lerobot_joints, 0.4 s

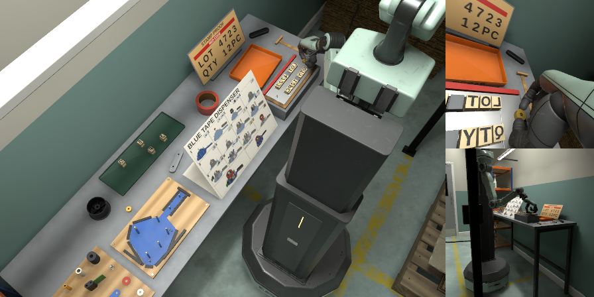R joints -34 11 109 13 -85 -18, 489 352 939, -1 0 -100, 58 82 0, 8, tips 22 37 128, 24 75 130, 8 52 82, -13 49 74. Torso joints 707. Base. Camera -706 -65 2296, 40 30 -87, 57 -82 -2
{"j1.pos": -33.9, "j2.pos": 11.0, "j3.pos": 109.3, "j4.pos": 12.7, "j5.pos": -85.4, "j6.pos": -17.8, "grip.pos": 7, "thumb_x.pos": 21.6, "thumb_y.pos": 36.7, "thumb_z.pos": 128.3, "index_x.pos": 23.7, "index_y.pos": 74.7, "index_z.pos": 130.3, "middle_x.pos": 8.2, "middle_y.pos": 52.2, "middle_z.pos": 81.6, "ring_x.pos": -13.3, "ring_y.pos": 49.0, "ring_z.pos": 73.5, "t1.pos": 707.0, "forward.pos": 0.0, "left.pos": 0.0, "turn_left.pos": 0.0}

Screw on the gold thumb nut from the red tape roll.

{"j1.pos": -30.7, "j2.pos": 13.9, "j3.pos": 105.3, "j4.pos": 22.6, "j5.pos": -89.2, "j6.pos": -34.0, "grip.pos": 10, "thumb_x.pos": 21.5, "thumb_y.pos": 34.8, "thumb_z.pos": 128.5, "index_x.pos": 23.7, "index_y.pos": 77.7, "index_z.pos": 129.3, "middle_x.pos": 8.2, "middle_y.pos": 52.2, "middle_z.pos": 85.6, "ring_x.pos": -13.3, "ring_y.pos": 48.0, "ring_z.pos": 76.5, "t1.pos": 707.0, "forward.pos": -0.1, "left.pos": 0.0, "turn_left.pos": 0.0}
